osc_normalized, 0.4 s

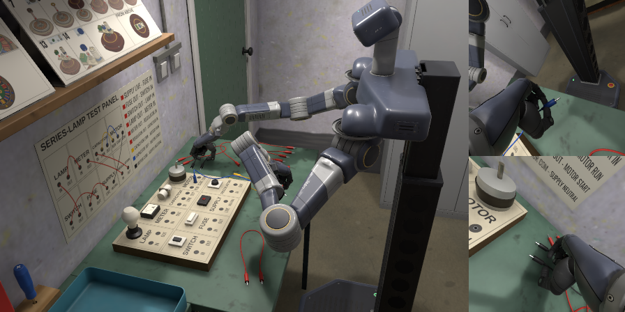R 681 -142 24, 0 0 -100, 99 12 0, 10, tips 18 29 107, 17 65 108, 6 44 74, -10 40 66, -21 39 59. L 305 126 107, 1 -1 -100, 64 77 0, 0, tips 18 -37 105, 19 -57 107, 7 -45 63, -10 -43 56, -22 -42 51. Base. Camera 78 1194 874, 29 -82 -50, -95 -30 -5

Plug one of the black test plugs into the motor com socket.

[0.000, 0.000, 0.000, 0.000, 0.000, 0.000, 0.79, 0.000, 0.000, 0.000, 0.000, 0.000, 0.000, 0.000, 0.000, 0.000, 0.000, 0.000, 0.000, 0.000, 0.000, 0.000, -0.049, 0.028, -0.508, -0.009, -0.007, 0.050, 1.00, 0.000, 0.000, 0.000, 0.000, 0.000, 0.000, 0.000, 0.000, 0.000, 0.000, 0.000, 0.000, 0.000, 0.000, 0.000, 0.000, 0.000, 0.000]
